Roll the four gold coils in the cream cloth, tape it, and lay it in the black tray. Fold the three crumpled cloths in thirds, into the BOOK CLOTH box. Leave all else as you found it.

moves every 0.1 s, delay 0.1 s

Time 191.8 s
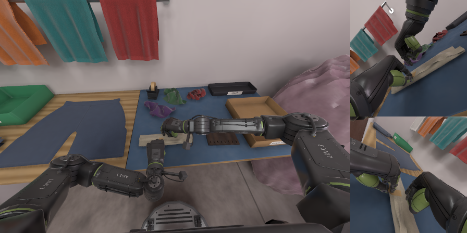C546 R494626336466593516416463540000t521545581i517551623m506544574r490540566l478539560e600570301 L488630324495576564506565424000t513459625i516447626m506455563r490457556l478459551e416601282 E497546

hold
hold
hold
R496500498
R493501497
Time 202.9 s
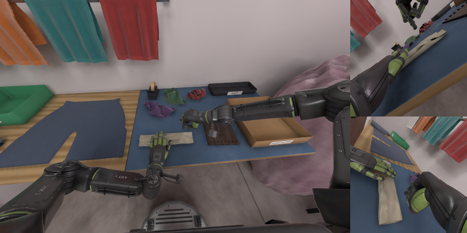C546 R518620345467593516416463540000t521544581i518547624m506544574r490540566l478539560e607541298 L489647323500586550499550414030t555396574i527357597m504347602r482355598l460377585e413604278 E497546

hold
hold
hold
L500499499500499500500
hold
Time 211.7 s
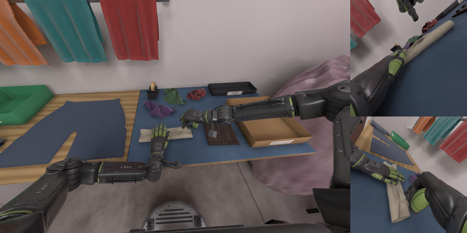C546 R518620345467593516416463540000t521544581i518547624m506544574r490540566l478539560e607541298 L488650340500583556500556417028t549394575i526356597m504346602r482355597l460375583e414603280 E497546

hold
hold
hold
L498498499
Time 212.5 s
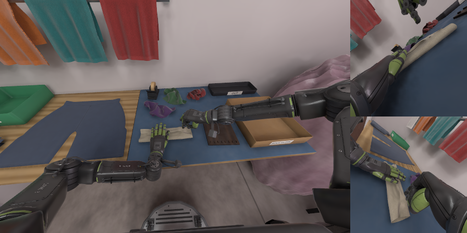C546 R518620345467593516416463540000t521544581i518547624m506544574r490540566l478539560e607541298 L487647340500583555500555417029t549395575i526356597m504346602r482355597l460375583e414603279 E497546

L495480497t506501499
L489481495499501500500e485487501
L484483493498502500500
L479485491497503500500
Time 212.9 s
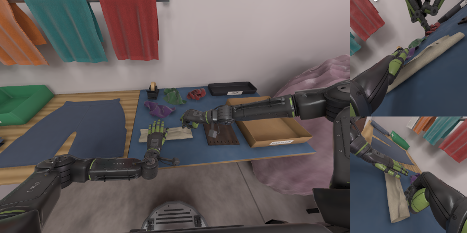C546 R518620345467593516416463540000t521544581i518547624m506544574r490540566l478539560e607541298 L484639339500584555499555416030t555396574i526356597m504346602r482355597l460375583e410599280 E497546

L475485489496503499500
L473486489496503500500
L473486490496504500500
R497499498 L474486492496504500500e472474485
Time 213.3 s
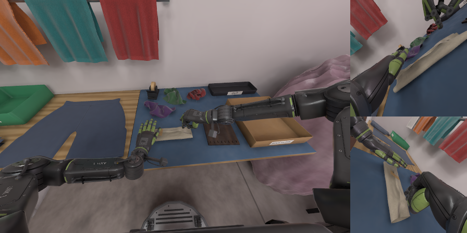C546 R518620345467593516416463540000t521544581i518547624m506544574r490540566l478539560e607541298 L474634334503587550494550414030t556396574i526356597m504346602r482355597l460375583e398592275 E497546

R492499498 L475485494496503500500e475473486
R486499497 L477485494495503500500
R482500496 L478485495495503501500
R479500496501500501500 L478485496495503501500
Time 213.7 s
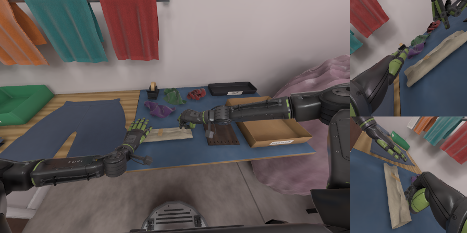C546 R514620345467593516416463540000t521544581i518547624m506544574r490540566l478539560e607544298 L463628332505590544490544411030t556396574i526356597m504346602r482355597l460375583e387581268 E497546

R479501496 L478485496495503501500
R479502496 L478485496495503501500
R479502497 L480485496494503500500
R478503497 L482487498495503500500
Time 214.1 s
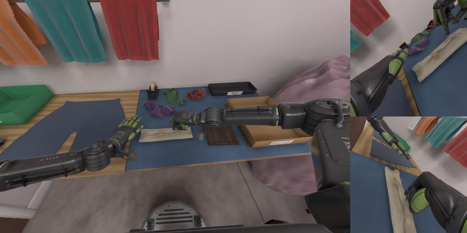C546 R505621343466593516416463540000t521544581i518547624m506544574r490540566l478539560e606556300 L454622330506593536485537408030t556396574i526356597m504346602r482355597l460375583e379571260 E497546

R479504497 L486489499496503501500
R479505496 L490492499497502501500
R481505496 L494495499
R486503497 L497497499499500500500
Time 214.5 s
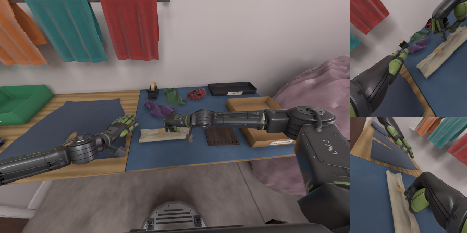C546 R496624342466593516416463539000t521544581i518547624m506544574r490540566l478539560e601565302 L448618329506595531481531407030t556396574i526356597m504346602r482355597l460375583e376564254 E497546

R492502498 L500498499
R497500499
hold
hold
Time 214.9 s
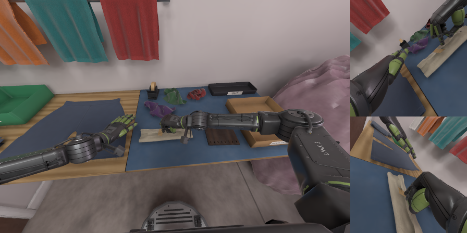C546 R492625342466593516416463540000t521544581i518547624m506544574r490540566l478539560e598569303 L448618329506595530481531407030t556396574i526356597m504346602r482355597l460375583e375564253 E497546

hold
hold
hold
R502499499
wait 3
R498499499
R495499498
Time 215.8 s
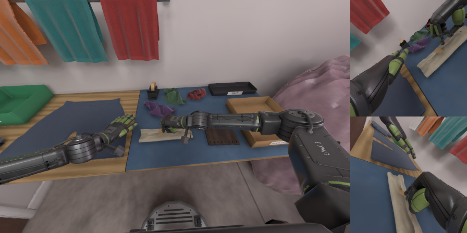C546 R493625342466593516416463539000t521544581i518547624m506544574r490540566l478539560e598569303 L448618329506595530481531407030t556396574i526356597m504346602r482355597l460375583e376564253 E497546

R492501497
R491501497
R492502497499501501500
R494504497
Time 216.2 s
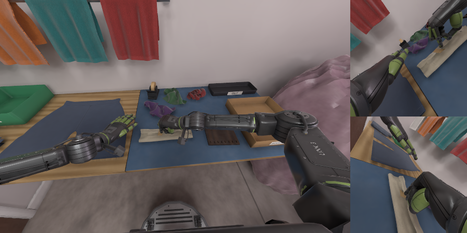C546 R489625341466593516416463539000t521544581i518547624m506544574r490540566l478539560e596571304 L448618329506595530481531407030t556396574i526356597m504346602r482355597l460375583e376564253 E497546

R497506497500500500500
R498507498
R499509498
R500510498
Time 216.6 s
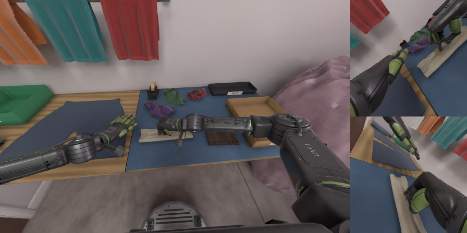C546 R487628341466593516416463540000t521544581i518547624m506544574r490540566l478539560e594574304 L448618329506595530481531407030t556396574i526356597m504346602r482355597l460375583e376564253 E497546

R501509498
R501506498
hold
hold
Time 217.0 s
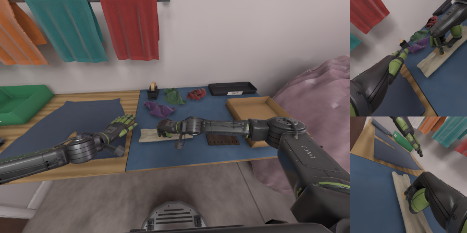C546 R487632340466593516416463540000t521544581i518547624m506544574r490540566l478539560e593577303 L448618329506595530481531407030t556396574i526356597m504346602r482355597l460375583e376564253 E497546

hold
R501500499
R500501500
R500501500
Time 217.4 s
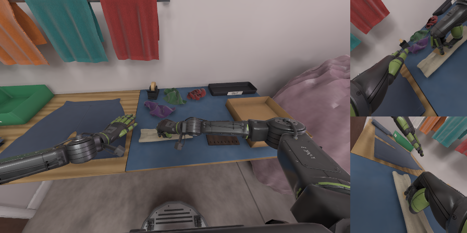C546 R487633340466593516416463540000t521544581i518547624m506544574r490540566l478539560e593578303 L448618329506595530481531407030t556396574i526356597m504346602r482355597l460375583e376564253 E497546

R501501499
R501502499
R501502499501500500500
R501502499
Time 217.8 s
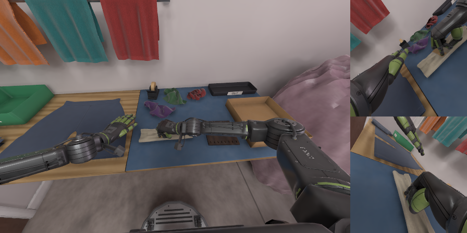C546 R487634340466593516416463540000t521544581i518548624m506544574r490540566l478539560e593578303 L448618329506595530481531407030t556396574i526356597m504346602r482355597l460375583e376564253 E497546

R501502499i499501500
hold
R501502499
R501503499i499502501
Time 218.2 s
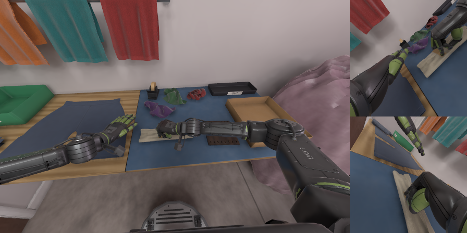C546 R487634340466593517416462540000t521544580i517547624m506544574r490540566l478539560e593579302 L448618329506595530481531407030t556396574i526356597m504346602r482355597l460375583e376564253 E497546

hold
hold
hold
R502497500
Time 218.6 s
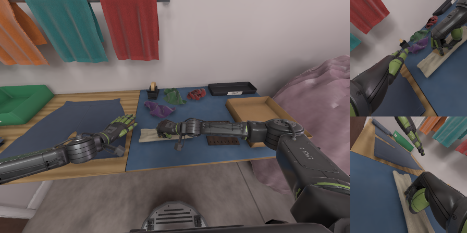C546 R487634341466593517416462540000t521544581i517548625m506544574r490540566l478539560e593579302 L448618329506595530481531407030t556396574i526356597m504346602r482355597l460375583e375564253 E497546

R502492501499500499500
R501490503
R500491505i500499500
R500497507
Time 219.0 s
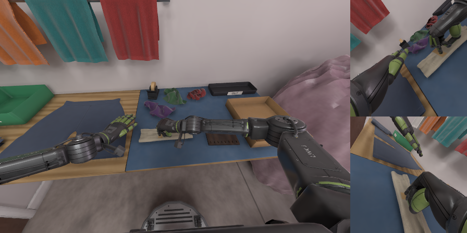C546 R487631341467593516416463540000t521545581i517549625m506544574r490540566l478539560e593576303 L448618329506595530481531407030t556396574i526356597m504346602r482355597l460375583e376564253 E497546

R500502507
R501506504
R501507501
hold
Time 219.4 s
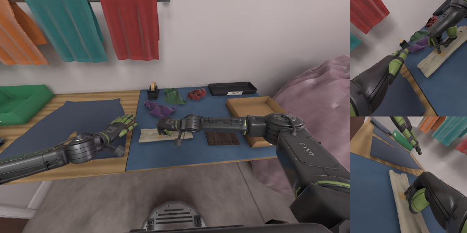C546 R487633344467593516416463540000t521544581i517547624m506544574r490540566l478539560e591575305 L448618329506595530481531407030t556396574i526356597m504346602r482355597l460375583e376564253 E497546

hold
R501500498
hold
hold
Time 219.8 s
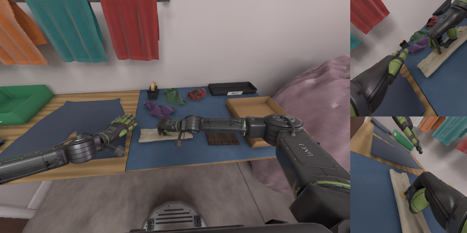C546 R487634344467593516416463540000t521544581i517547624m506544574r490540566l478539560e591575304 L448618329506595530481531407030t556396574i526356597m504346602r482355597l460375583e376564253 E497546

R500500499500499501500i500501500
R500499499
R500500499
Ri500503501
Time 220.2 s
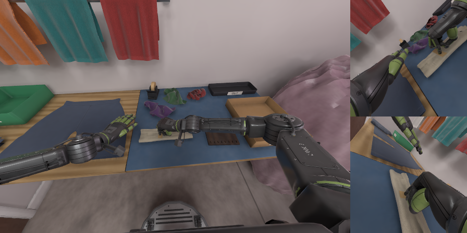C546 R487633344466593516416463539000t521544580i518546624m506544574r490540566l478539560e591575305 L448618329506595530482531407030t556396574i526356597m504346602r482355597l460375583e376564253 E497546

R501501499
Ri499503501
R501502499i499503501
hold
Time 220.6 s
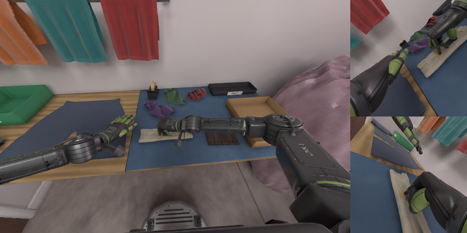C546 R487634344466593516416462539000t521544581i517548625m506544574r490540566l478539560e591575305 L448618329506595530481531407030t556396574i526356597m504346602r482355597l460375583e376564253 E497546

hold
R500495500
R500490501500501500500
R500489504i500499500
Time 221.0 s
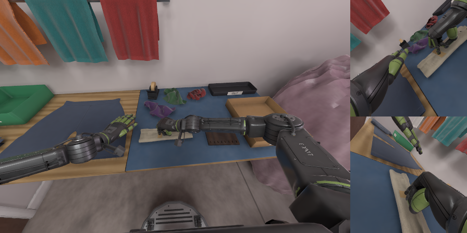C546 R487633344466593516416463539000t521545581i517550625m506544574r490540566l478539560e591575305 L448618329506595530481531407030t556396574i526356597m504346602r482355597l460375583e376564253 E497546

R501491507
R500496509i500499500
R500503508i500499500
R501506505
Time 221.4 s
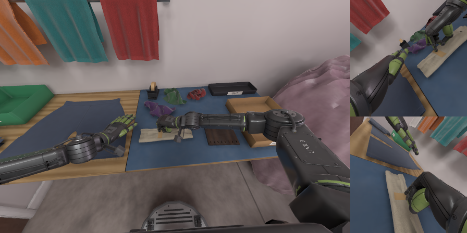C546 R486631348466593516416463540000t521545581i517549625m506544574r490540566l478539560e590571306 L448618329506595530481531407030t556396574i526356597m504346602r482355597l460375583e376564253 E497546

R502507501
R501504499 L501499499
hold
hold
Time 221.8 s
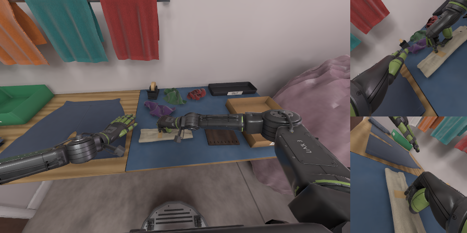C546 R487633348466593516416462540000t521545581i517548625m506544574r490540566l478539560e589572306 L448618329506595530481531407030t556396574i526356597m504346602r482355597l460375583e376564253 E497546

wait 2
R500500499501500500500
hold
R501501499
hold
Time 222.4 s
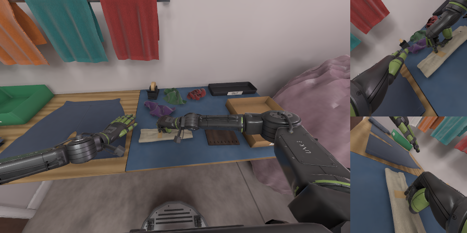C546 R486633348466593517416462540000t521545581i517548624m506544574r490540566l478539560e589573306 L448618329506595530481531407030t556396574i526356597m504346602r482355597l460375583e376564253 E497546

R501502499
hold
hold
hold
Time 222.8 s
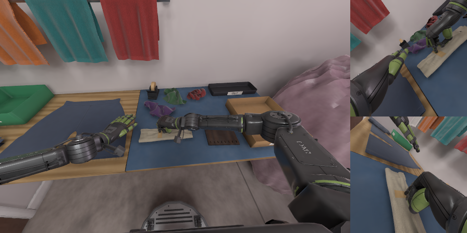C546 R486634349466592517416462540000t521545581i517548625m506544574r490540566l478539560e589573306 L448618329506595530481531407030t556396574i526356597m504346602r482355597l460375583e376564253 E497546

R501497499
R501492499499499499500
R502485500
R502480500500500499500
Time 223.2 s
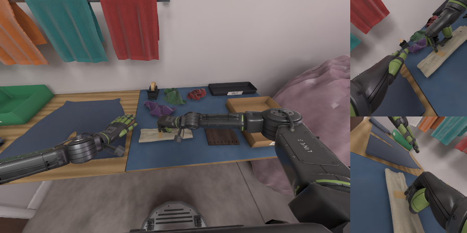C546 R487632349467593516416463539000t521545581i517548625m506544574r490540566l478539560e589571307 L448618329506595530481531407030t556396574i526356597m504346602r482355597l460375583e376564253 E497546

R504481499499502499500
R504482499498503499500
R504484498498505498500
R504485498498507497500
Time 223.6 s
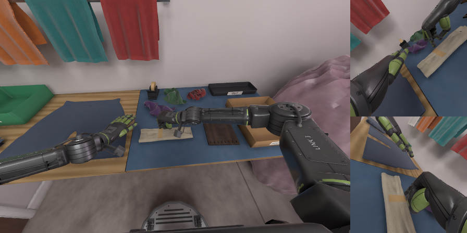C546 R488624349469594515417465543000t521545581i517548625m506544574r490540566l478539560e590565307 L448618329506595530481531407030t556396574i526356597m504346602r482355597l460375583e376564253 E497546

R504487498497510496500
R505488498497512496500
R505490497497513495500
R506492497497515495500
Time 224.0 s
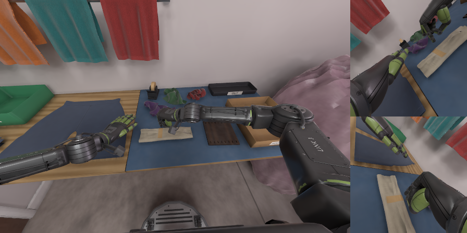C546 R490619348477596515422472557000t521545581i517548625m506544574r490540566l478539560e592567306 L448618329506595530481531407030t556396574i526356597m504346602r482355597l460375583e376564253 E497546

R506494497496516495500
R505495497496516495500
R504496497497512496500
R504498498499508497500
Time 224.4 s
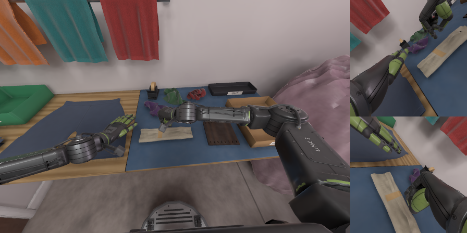C546 R492617347487598514436481574000t521545581i517548625m506544574r490540566l478539560e589568307 L448618329506595530482531407030t556396574i526356597m504346602r482355597l460375583e376564253 E497546

hold
R501499498500501499500
hold
hold
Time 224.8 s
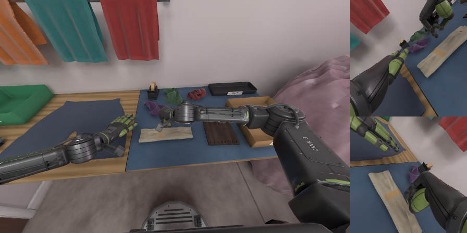C546 R493617346490599514440483578000t521545581i517548625m506544574r490540566l478539560e588568308 L448618329506595530482531407030t556396574i526356597m504346602r482355597l460375583e376564253 E497546

hold
Rt499500507i499509502m500500504r500500501
Rt498491529i499528505m499503521r500498513l500498505
Rt495467542i501542503m498524542r499507537l500500526
Rt495449534i501543498m498548544r497544553l497525546
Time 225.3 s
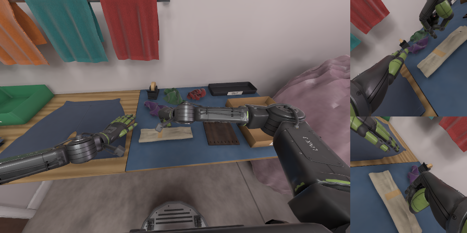C546 R493617346490599514439483578000t520544591i516559627m506543581r490539570l478538561e588567308 L448618329506595530481531407030t556396574i526356597m504346602r482355597l460375583e376564253 E497546

Rt497455515i502530496m499557528r498561541l493555540
Rt499473500i502518496r499552517l494564514
Rt499489497i504508498m500519500r500523501l498538497
Ri503503499r500513498l500517493
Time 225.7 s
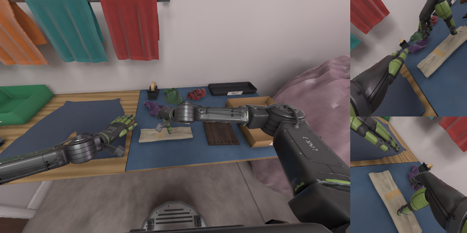C546 R493617346490599514439483578094t516493624i518603625m504600626r488594624l472587609e588567308 L448618329506595530481531407030t556396574i526356597m504346602r482355597l460375583e376564253 E497546

hold
R501499499499502500500t500499500m500501500
R500499499499504500500l500502499
R499500499498508499500
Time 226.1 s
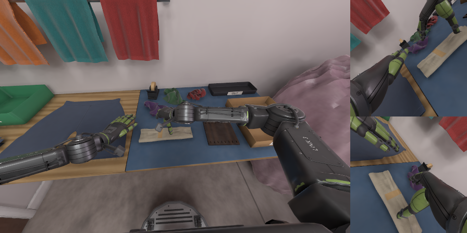C546 R493617346490599513440484579096t515488623i521606624m504606625r488606622l472603603e587567308 L448618329506595530481531407030t556396574i526356597m504346602r482355597l460375583e376564253 E497546

R499501499498511499500e488500504
R499502499497513499500
R500504499497513498500
R499506498497513498500
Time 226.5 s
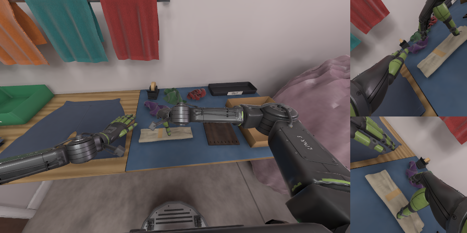C546 R492618346494599511452487587096t515488623i521606624m504606625r488607622l472605602e583568309 L448618329506595530481531407030t556396574i526356597m504346602r482355597l460375583e376564253 E497546

R499507499497513499500
R500508499497512499500
R500509499497511499500
R500511500497511499500
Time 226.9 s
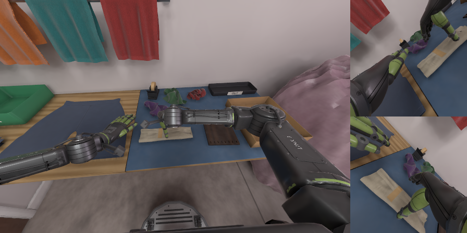C546 R492621346497600507470493595096t515488623i521606624m504606625r488607622l472605602e577571310 L448618329506595530482531407030t556396574i526356597m504346602r482355597l460375583e376564253 E497546

R500514500496511499500
R501519499496510499500e488508500
R501524499497508500500e489509499
R501521499499506500500e492510498
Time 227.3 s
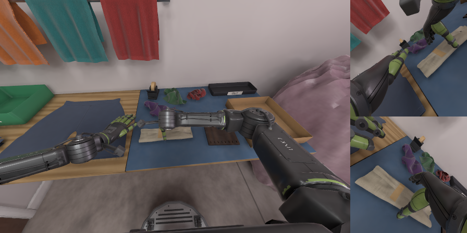C546 R492628346500600501486499599096t515488623i521606624m504606625r488607622l472605602e572574311 L448618329506595530481531407030t556396574i526356597m504346602r482355597l460375583e376564253 E497546

R501514499499504500500e494509498
R501506499
hold
hold
